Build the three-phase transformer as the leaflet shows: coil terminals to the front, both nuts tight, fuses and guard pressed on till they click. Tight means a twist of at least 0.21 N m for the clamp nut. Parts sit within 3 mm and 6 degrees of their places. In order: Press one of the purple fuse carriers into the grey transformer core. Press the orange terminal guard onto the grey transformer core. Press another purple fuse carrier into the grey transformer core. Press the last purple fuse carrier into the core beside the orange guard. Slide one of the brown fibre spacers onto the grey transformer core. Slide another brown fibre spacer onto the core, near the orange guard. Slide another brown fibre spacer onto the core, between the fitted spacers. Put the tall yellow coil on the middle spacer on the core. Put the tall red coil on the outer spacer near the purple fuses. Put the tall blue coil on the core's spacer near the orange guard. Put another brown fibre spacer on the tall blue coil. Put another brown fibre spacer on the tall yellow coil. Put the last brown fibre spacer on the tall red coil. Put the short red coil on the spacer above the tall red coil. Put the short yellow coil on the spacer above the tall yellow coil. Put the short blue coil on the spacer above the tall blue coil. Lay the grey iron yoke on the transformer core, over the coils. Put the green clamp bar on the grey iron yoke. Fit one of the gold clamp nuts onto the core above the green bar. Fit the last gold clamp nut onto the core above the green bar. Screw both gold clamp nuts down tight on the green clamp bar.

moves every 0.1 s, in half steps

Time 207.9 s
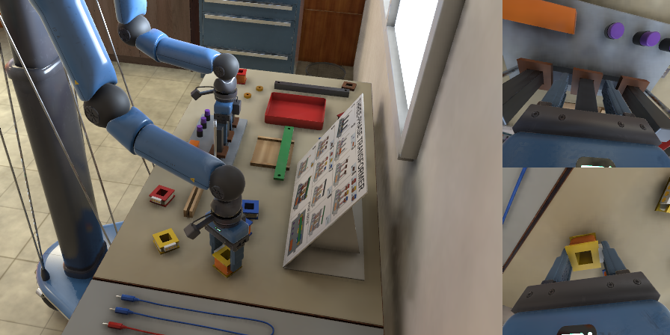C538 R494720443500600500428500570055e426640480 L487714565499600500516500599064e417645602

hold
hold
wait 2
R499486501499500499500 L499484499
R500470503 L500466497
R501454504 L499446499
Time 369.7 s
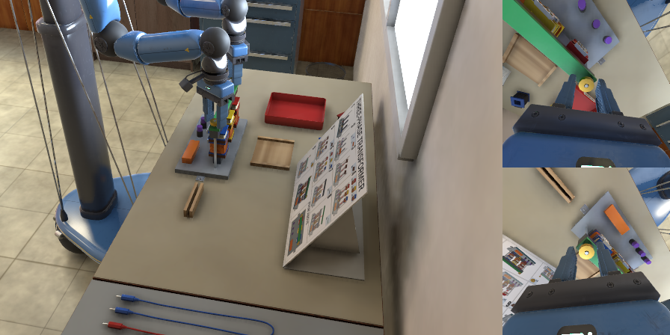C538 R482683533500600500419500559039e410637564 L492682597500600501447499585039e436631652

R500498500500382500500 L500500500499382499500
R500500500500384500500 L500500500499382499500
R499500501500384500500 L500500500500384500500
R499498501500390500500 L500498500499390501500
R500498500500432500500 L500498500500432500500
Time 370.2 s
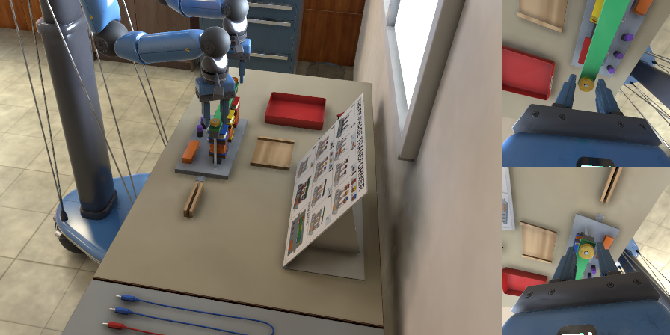C538 R482682534499600500408499460039e410637564 L493682597499600500400499496039e436631652

R500500500500476500500 L499500501500476500500
R500500500
hold
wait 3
L497498500
hold
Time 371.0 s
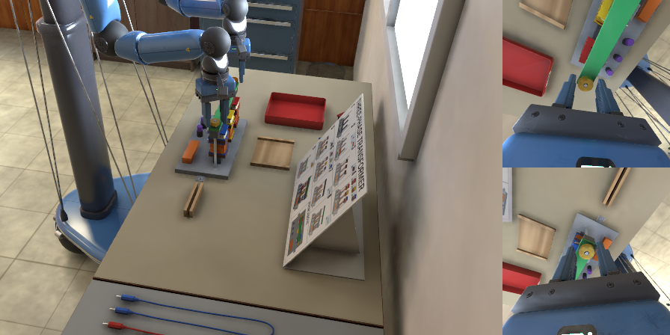C538 R482682534499600500410499456039e410637564 L492682597500600500400500492039e436631652

hold
L500500500
hold
R500500500500500500461 L500500500500500500461
hold
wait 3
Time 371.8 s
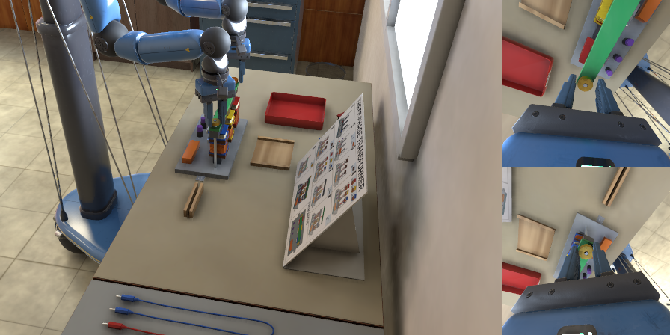C538 R482682533499600500410499456026e410637564 L492682597499600500400500492039e436631652

hold
hold
hold
hold
hold
R500498500499526499500 L497500500500526500500
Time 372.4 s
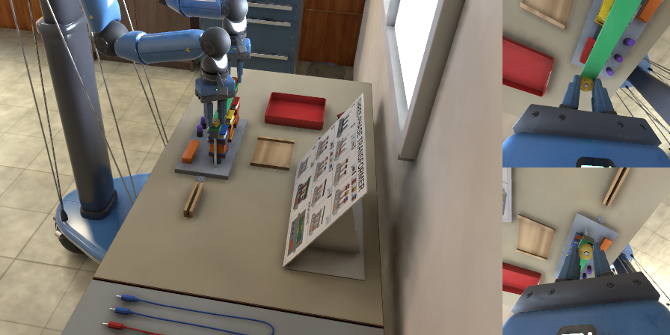C538 R482682533499600500410499456026e410637564 L492682597500600500400500492025e436631652

R500498500499568499500 L497500500500570500500
R501498501500598500500 L497500500499598501500
R501498501500608500500 L497500500499608501500
R501498501499608499500 L497500500499610501500
R500498500499608499500 L497500500499610501500
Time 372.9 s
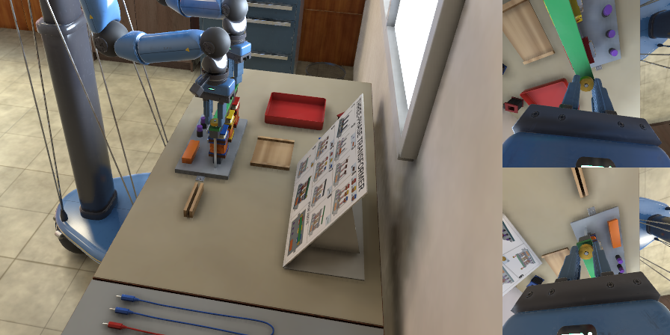C538 R482683533499600500408499539026e410637564 L492682597500600500428500570025e436632653

R501498501499608499500 L497500500499610501500
R501498501500608500500 L497500500500610503500
R501498501500608500500 L497500500500608503500
R500498500499608499500 L497500500499608501500
R500498500497608500500 L497500500499608501500
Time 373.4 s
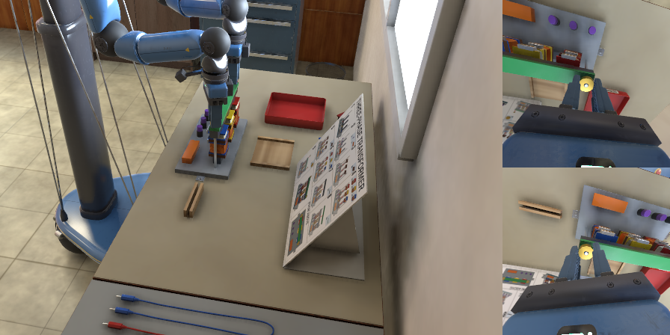C538 R482683534499600500486500599026e410637564 L492682597500600500523500597025e436631653

R500498500499610501500 L497500500500608503500
R500498500499608501500 L497500500499608501500
R500498500497608500500 L497500500499610501500
R500498500497608500500 L497500500500610503500
R500500500500608500500 L497500500499608501500
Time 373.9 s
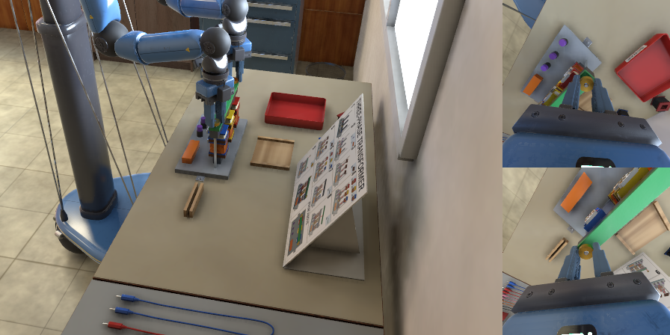C538 R482683534499600500578501563026e410637564 L492682597500600500596500530025e436631652

R500498500500608500500 L497500500499608501500
R500498500499608501500 L497500500500608503500
R500498500499608501500 L497500500501608501500
R500498500499610501500 L497500500499610501500
R500498500500610500500 L497500500500610503500
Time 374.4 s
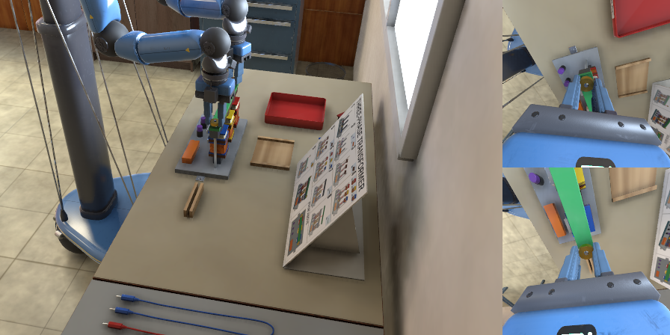C538 R482683534499600501594501466026e410637564 L492682597500600500574500433025e436631652

R500498500500608500500 L497500500501608501500
R500498500499608501500 L497500500499608501500
R500500500499608501500 L497500500499608501500
R500500500499608499500 L497500500500608500500
R500500500499608499500 L497500500499610501500
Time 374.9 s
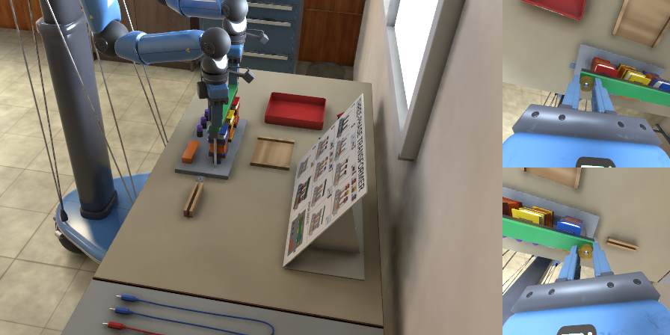C538 R482683534499600501519501402026e410637564 L492682597500600501481501402025e436631652

R500500500500584500514 L497500500500584503515
R500498500500540500513 L497500500500540500514
hold
hold
L500498500
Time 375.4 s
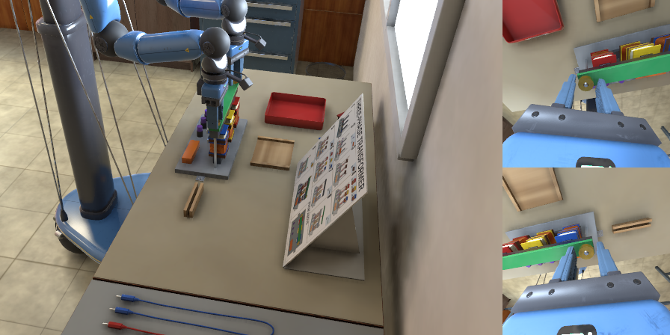C538 R482682534500600501481501402039e410637564 L492683597500600500445500416039e436632653

hold
hold
hold
R500500500500452500500 L500500500500450500500
R500500500499402499500 L500500500500400500500
R500500500499384499500 L500498500500384500500
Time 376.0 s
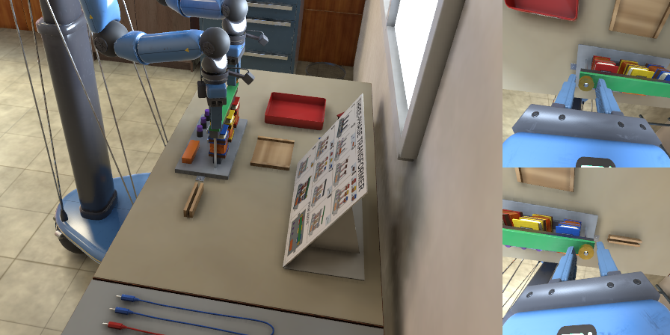C538 R482683534500600500528500404039e410637564 L492683597500600500491500400039e436631653

R499500501500382500500 L500498500500384500500
R499500501500382500500 L500500500500382500500
R500500500500384500500 L500500500500382500500
R500500500501384499500 L500500500500384500500
R500498500501382499500 L500500500500384500500
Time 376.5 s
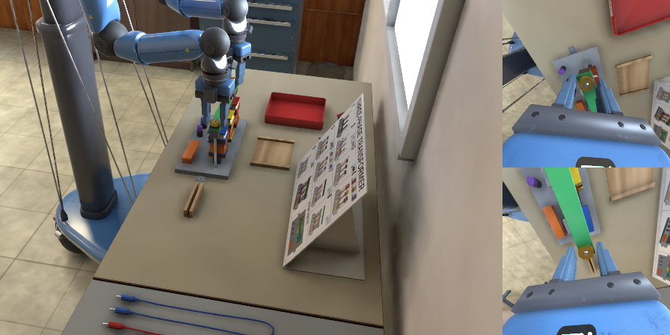C538 R482683534500600501598500483039e409637564 L492682597500600500585500447039e436631653

R500498500499382499500 L500500500500382500500
R500500500499384499500 L500498500500382500500
R499500501500384500500 L500498500500384500500
R499500501500382500500 L499500501500384500500
R500500500500382500500 L500500500500382500500
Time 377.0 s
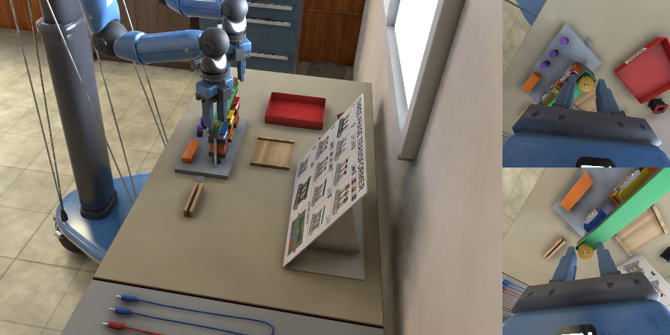C538 R482683534501600501559499581039e409637564 L492683597500600500585500553039e436632653

R499500499500384500500 L500500500500382500500
R499498499500384500500 L500498500500384500500
R500498500500382500500 L500498500500382500500
R500500500500382500500 L500500500500382500500
R500500500499384499500 L500500500500384500500
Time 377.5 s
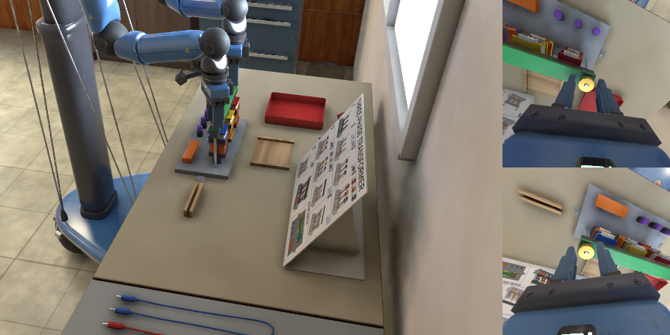C538 R482683534500600501453499588039e410637564 L492683597500600500489500599039e436631653

R500500500499384499500 L500500500500384500500
R499500501500382500500 L500500500500382500500
R499500501500382500500 L499500501500382500500
R500498500500382500500 L500498500500382500500
R500498500500384500500 L500498500500384500500
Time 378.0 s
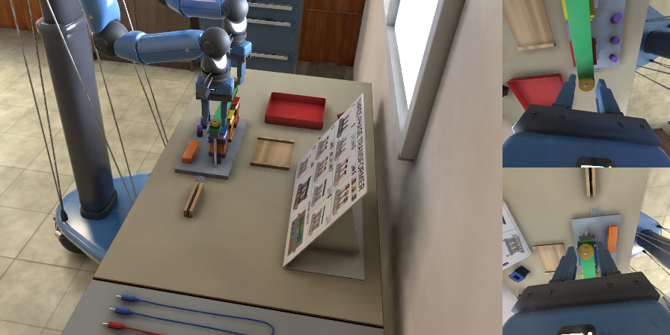C538 R482683534499600500400499497039e410637564 L493682597500600500406500534039e436631652

R500500500500392500500 L500500500500392500500
R500500500500432500500 L499500501500432500500
R500500500500476500500 L500500500500476500500
L500500500
hold
R500498500500500500461 L500500500500500500461
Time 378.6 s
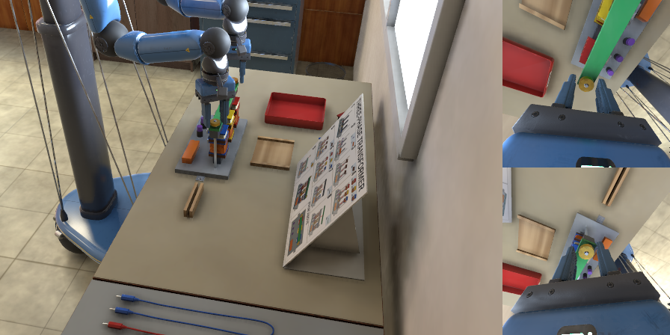C538 R482683534499600500410499457039e410637564 L493682597500600500400500493039e436631652

hold
hold
L499498501
hold
R500500500
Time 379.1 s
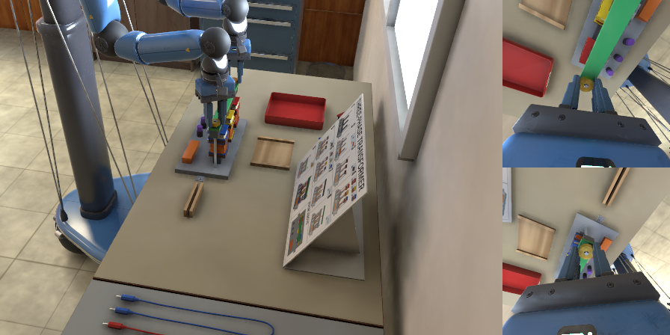C538 R482683534499600500410499457027e410637564 L492683597499600500400499493026e436631652

R500500500499510499500 L500498500500508500500
R500500500499550499500 L500498500500550500500
R500500500500594500500 L500498500500594500500
R500500500500612500500 L500498500500614500500
R500500500499616501500 L500498500500616500500
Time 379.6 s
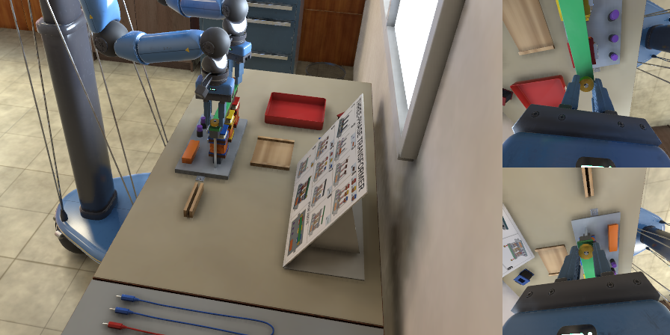C538 R482683534499600500403499525027e410637564 L492683597500600501419499559026e436631652

R500500500499618501500 L500498500499618501500
R500500500497618500500 L500498500499618501500
R500500500497618500500 L500498500499618501500
R500500500500618500500 L500498500500618500500
R500500500499616499500 L500498500497616500500
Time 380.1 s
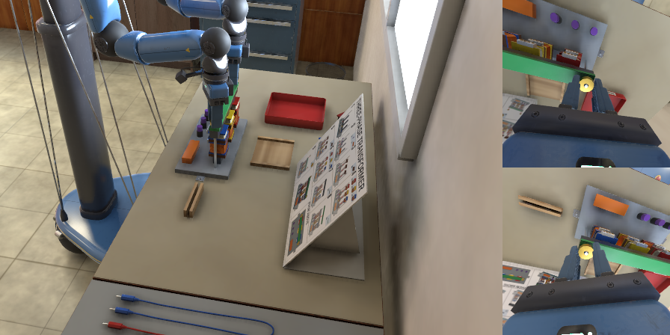C538 R482683534499600500480500598027e410637564 L492683597500600501518499598026e436631652

R500500500497616500500 L501498499499616501500
R500500500499618501500 L500498500500618500500
R500500500499618501500 L500498500499618501500
R500500500497618500500 L501498499499618501500
R500500500497618500500 L500498500499618501500
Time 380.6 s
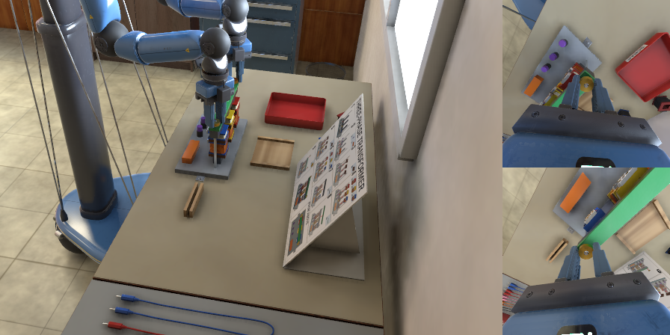C538 R482683534499600501580500561027e410637564 L492683597499600500596501527026e436631652

R500500500499616501500 L500498500500616500500
R500500500499616501500 L500500500500616500500
R500500500499618501500 L500500500499618501500
R500500500499618501500 L500500500499618501500
R500500500499616501500 L500500500500618500500
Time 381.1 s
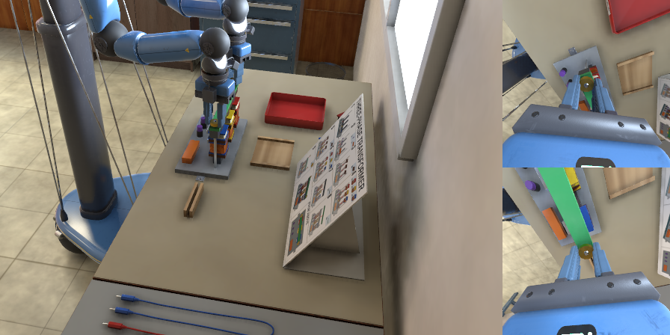C538 R482683534500600500590501456027e410637564 L493683597499600500567501426026e436631652

R500500500499616501500 L500500500500618500500
R500500500500618500500 L500500500500616500500
R500500500500618500500 L500500500499616501500
R500500500500618500500 L500500500499618501500
R500500500499610501514 L500500500500610500514
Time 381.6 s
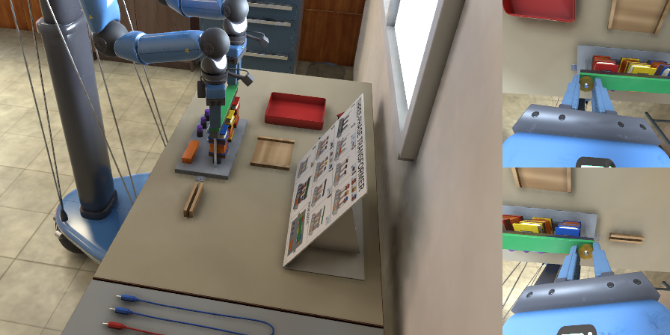C538 R482683534500600501500501400027e409637564 L493683597499600501464501407026e436631652

R500500500499568501512 L500500500500568500500
R500500500500524500500 L500498500500524500500
hold
hold
hold
hold
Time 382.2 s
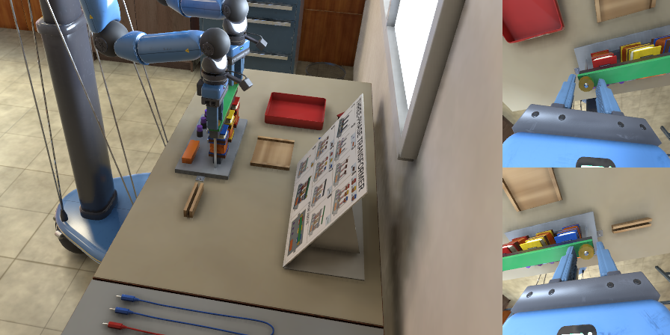C538 R482683534500600501480500402039e410637564 L493683597500600501446501416040e436631652

hold
R499500501500450500500 L500500500500450500500
R500500500500400500500 L500500500499400499500
R500500500500384500500 L500500500499384499500
R500498500501384499500 L499500501500384500500
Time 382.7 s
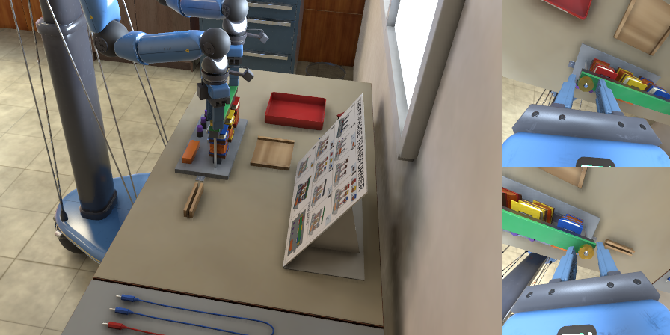C538 R482683534499600500548501412039e410637564 L493683597500600500513500401040e436631652

R499498501501384499500 L499500501500384500500
R500500500500382500500 L500500500501382499500
R500500500499382499500 L500500500501382499500
R500500500501382499500 L500498500500384500500
R499500501500384500500 L500498500500384500500
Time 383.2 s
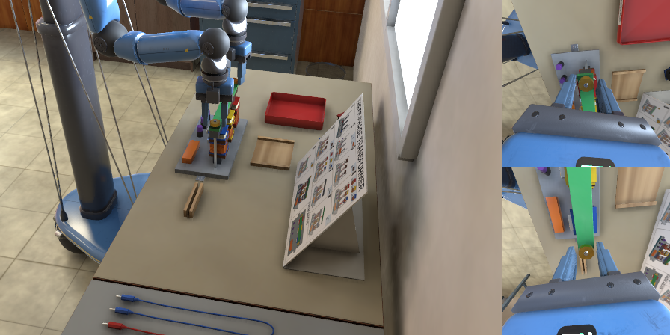C538 R482683534500600501600500505039e409637564 L493683597500600501595500468040e436631652

R500498500500384500500 L500500500500382500500
R500498500500382500500 L497500500500382500500
R500500500500382500500 L499500501500384500500
R499500501500384500500 L500500500501384499500
R499500501500384500500 L500500500501382499500
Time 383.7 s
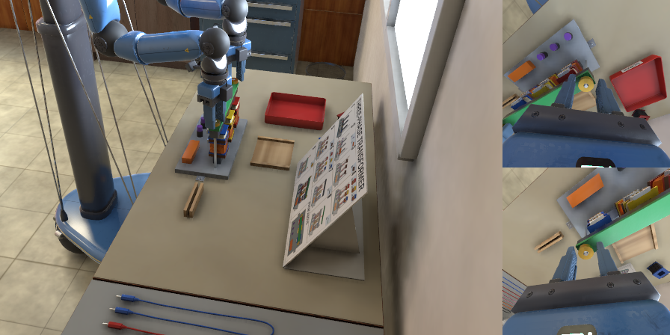C538 R482683534500600500540500592039e409637564 L492683597500600501571499571040e436631652

R500498500500382500500 L500498500500382500500
R499498499500382500500 L500500500499384499500
R500500500500384500500 L500500500499384499500
R500500500500384500500 L499500501500382500500
R500498500500382500500 L499498501500382500500
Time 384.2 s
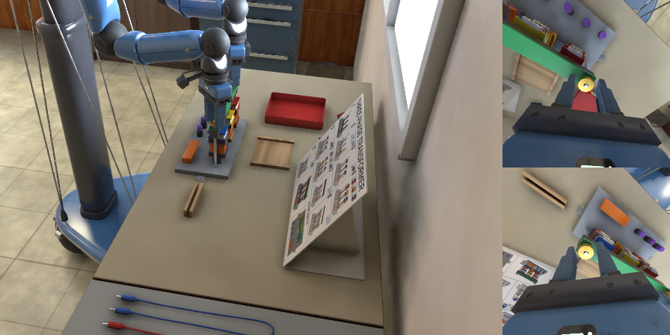C538 R482683534500600500435500576039e409637564 L492683597500600501468499595040e436631652

R500500500500382500500 L499500499500384500500
R500500500500384500500 L499500499500384500500
R500500500500384500500 L500498500500384500500
R500498500500382500500 L500498500500382500500
R499498501500390500500 L500500500499390499500
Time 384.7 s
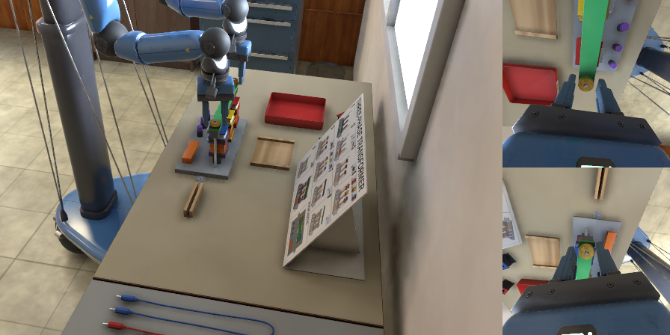C538 R482683534499600500403499476039e410637564 L492683597499600500401499513040e436631652

R499500501500432500500 L500500500499432499500
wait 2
L500500500500500500500
hold
R500498500500500500461 L500500500500500500460
hold
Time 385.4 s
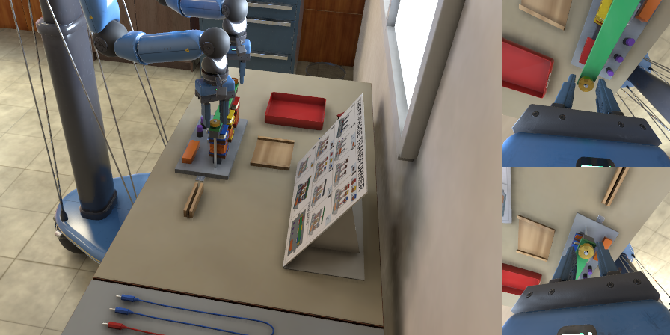C538 R482683534499600500409499458039e409637564 L492683597500600500400500494040e436632653

hold
hold
hold
hold
R500500500500508500500 L499498501500508500500
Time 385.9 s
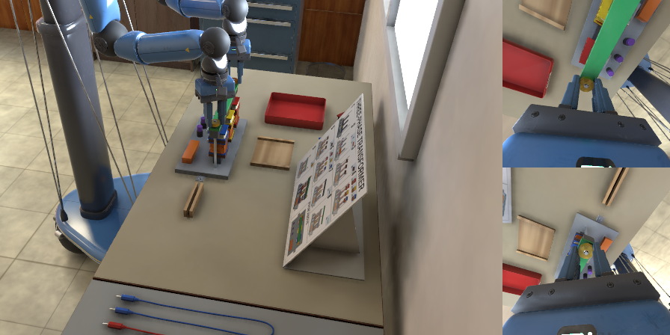C538 R482683534499600500409499458027e409637564 L492683597500600500400500494026e436632653

R500500500500550500500 L499498501500550500500
R499500499499594499500 L499498501500594500500
R499500499499612499500 L500498500500614500500
R499500499499616499500 L500498500500616500500
R499500499499618499500 L500498500499616499500
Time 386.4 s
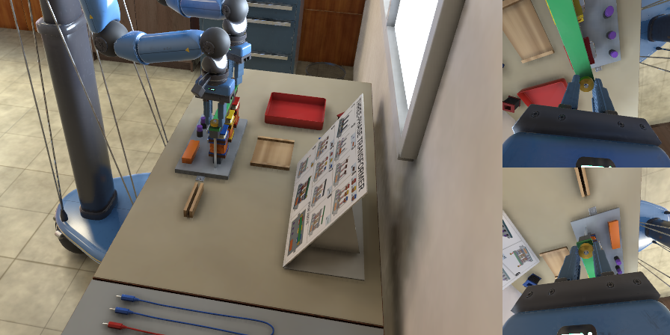C538 R482683534499600500407500536027e409637564 L492683597500600500427500568026e436631653

R499500499499618499500 L500498500499618499500
R499500499497616500500 L500498500499618499500
R497500500497616500500 L500500500499618499500
R497500500497618500500 L500498500499616499500
R497500500500618500500 L500498500499616499500
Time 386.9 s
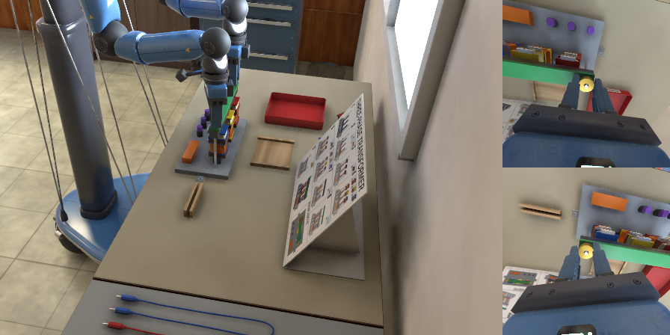C538 R482683534499600500491500600027e410637564 L492683597500600500528500596026e436632653

R497500500499618501500 L500498500499618499500
R497500500499616501500 L500498500499618499500
R496500501497616500500 L500498500499616499500
R496500501497618500500 L499498499499616499500
R497500503499618501500 L499498499500618500500
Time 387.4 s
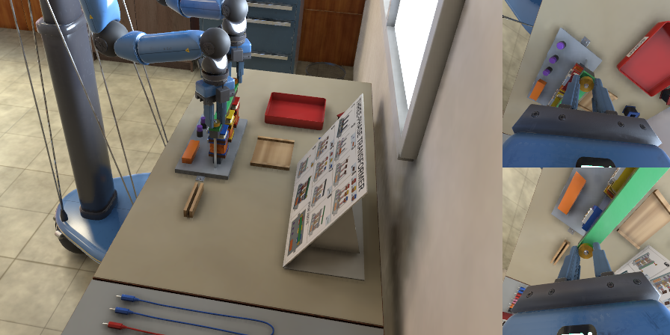C538 R482683533499600500586501552027e409637564 L492683597500600499599500517026e435632653

R497500503500616500500 L499498499500618500500
R497500503500616500500 L499498499499618499500
R499500501500616500500 L499498499499616499500
R499500501500618500500 L499498499499616499500
R500500503500618500500 L499498499499618499500
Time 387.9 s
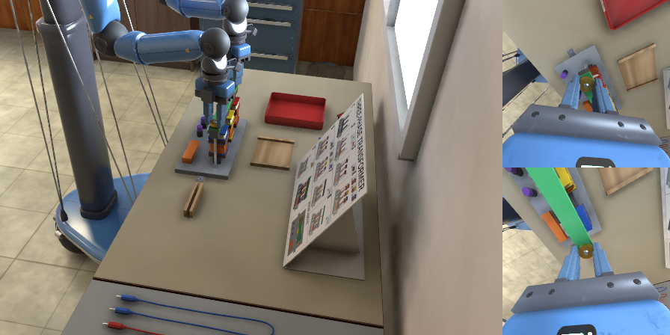C538 R482683533499600500584501446027e409637564 L492683597500600500559500419026e436631653

R500500503500616500500 L499498499499618499500
R500500503500616500500 L499498499497618500500
R500500503500618500500 L497500500499618501500
R501500501500610500514 L497500500499608501514
R500500500500568500512 L497498500499566501513
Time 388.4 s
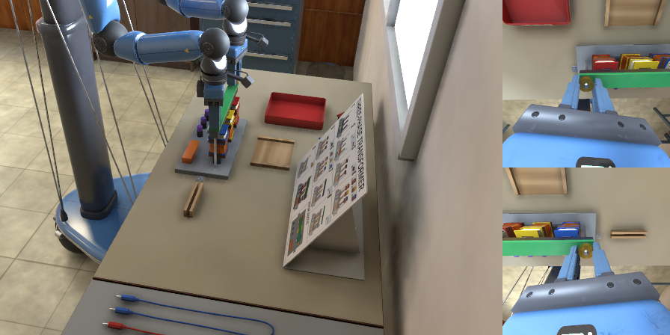C538 R482683534500600501491501400027e409637564 L492683597500600500455500410026e436631652

L497498500499524501500
hold
L499500501
hold
hold
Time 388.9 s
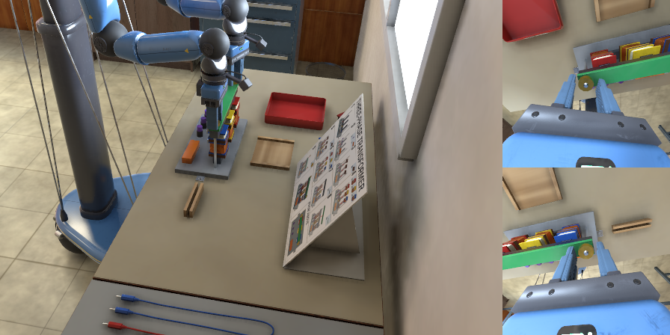C538 R482683534500600501482501402039e409637564 L492683597499600500446499416039e436631653

hold
hold
L500500500
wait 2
R500500500500452500500 L500500500501450499500
R500500500500402500500 L500500500501402499500
R501498501499386499500 L500500500500386500500
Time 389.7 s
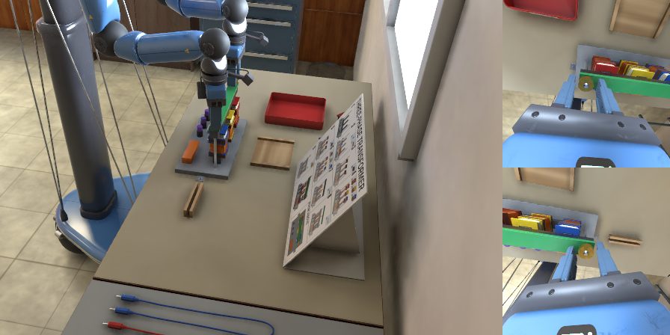C538 R482683534500600500528500404039e409637564 L492683597500600500491500400039e436631653

R500498503499384499500 L500498500500384500500
R499500501500384500500 L499498501501384501500
R500500500500384500500 L499500501501384501500
R500500500500384500500 L500500500503382500500
R500500500500382500500 L500500500503382500500
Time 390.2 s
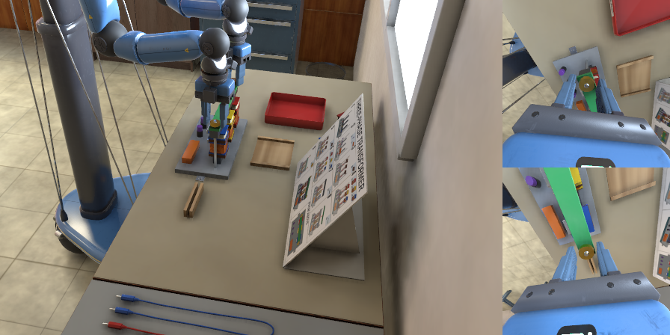C538 R482683534500600500598500482039e409637565 L492683597499600500585501448039e436631652

R500500500500382500500 L500498500500384500500
R500498500500384500500 L500498500500384500500
R499498501500384500500 L500500500500384500500
R500498500500384500500 L500500500503384500500
R499500499500384500500 L499500501501384501500
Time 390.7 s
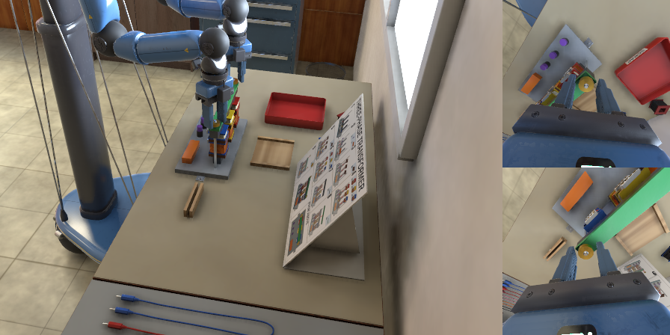C538 R482683534500600500560500580039e409637565 L492683597499600500585501552039e436631652

R500500500500384500500 L500498500500382500500
R500500500500384500500 L500500500500382500500
R500498500500384500500 L500500500500384500500
R499500501500384500500 L500500500500384500500
R499500501500384500500 L500498500501384499500
